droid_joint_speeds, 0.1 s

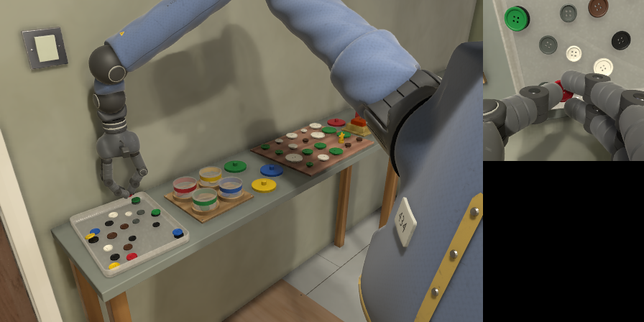R joints -37 128 14 104 -55 21 103, 686 -589 70, 0 0 -100, 91 42 0, 0, tips 0 -12 176, 15 7 177, -15 12 179. Torso joints 552. Base. Camera 387 376 612, -2 -90 -44, -100 4 -3

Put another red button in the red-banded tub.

[0.30, -0.10, -0.16, 0.13, -0.13, 0.02, -0.17, 1.00, 0.000, 0.000, 0.000, 0.000, 0.000, 0.000, 0.000, 0.000, 0.000, -0.001, 0.000, 0.000, 0.00]
